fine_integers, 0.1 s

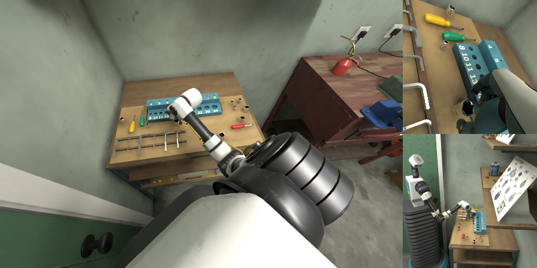R 506 -296 52, 0 -1 -100, 98 20 0, 24, tips 15 20 124, 16 74 125, 6 44 74, -10 40 66, -22 39 59. Base. Head -43 55. Camera 44 -53 658, 42 -38 -82, -68 -74 0
50578,-29648,5194,19906,24259,-87,2379,1498,2000,12423,1556,7398,12490,606,4361,7446,-970,4007,6606,-2168,3925,5950,0,0,0,-7451,9662

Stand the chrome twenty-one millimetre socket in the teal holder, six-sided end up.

50590,-29618,5230,19908,24257,-78,1937,1498,2500,12423,1456,7098,12490,603,4366,7471,-972,4014,6636,-2138,3921,5887,15,14,1,-7435,9641
